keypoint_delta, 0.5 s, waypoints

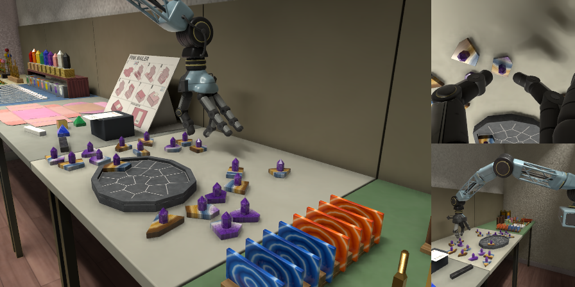R -49 253 992, 4 100 -2, 83 -5 -55, 35, tips 0 -30 176, 30 122 159, 0 28 178, -30 122 159. Base. Camera 1171, 0 29 96, 100 -1 0

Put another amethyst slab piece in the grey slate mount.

R500523500512500492490501506t500507500i500502498m500493500r500503498 B500500500
